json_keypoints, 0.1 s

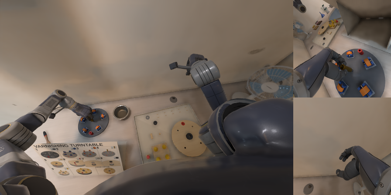R 433 -365 422, 35 -24 -91, 74 -52 42, 36, tips 15 21 124, 23 72 125, 7 72 125, -10 40 66, -22 39 59. L 481 307 95, 1 1 -100, 60 80 1, 12, tips 16 -30 124, 24 -57 126, 6 -57 125, -10 -43 56, -22 -42 51. Base. Head -17 57. Camera 101 -21 786, 52 -16 -84, -30 -95 0
{"right": {"points": [391.2, -336.1, 531.0, 412.0, -351.0, 410.5, 453.4, -379.7, 434.0], "thumb": [15.1, 21.4, 124.1], "index": [23.4, 71.9, 125.3], "middle": [6.5, 72.3, 125.3], "ring": [-9.9, 40.2, 65.8], "little": [-21.5, 39.0, 59.2]}, "left": {"points": [479.4, 305.6, 215.1, 490.3, 319.5, 95.3, 471.0, 293.9, 94.9], "thumb": [16.0, -29.9, 124.1], "index": [23.9, -57.0, 125.9], "middle": [6.1, -56.9, 125.0], "ring": [-10.4, -43.1, 55.6], "little": [-21.9, -41.7, 50.7]}, "base": [0.0, 0.0, 0.000], "head": [-0.305, 0.996]}

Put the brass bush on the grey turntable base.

{"right": {"points": [391.1, -336.2, 531.0, 411.9, -350.9, 410.5, 453.4, -379.7, 434.0], "thumb": [14.7, 20.9, 124.2], "middle": [7.3, 72.3, 125.2], "ring": [-9.9, 40.3, 65.1], "little": [-21.3, 38.9, 59.2]}, "left": {"points": [479.5, 306.0, 197.3, 487.0, 315.2, 77.4, 475.0, 299.2, 77.1], "thumb": [17.2, -41.0, 121.1], "index": [22.6, -50.7, 123.6], "middle": [5.8, -51.3, 122.5], "ring": [-10.1, -42.6, 55.8], "little": [-21.1, -40.8, 51.4]}}
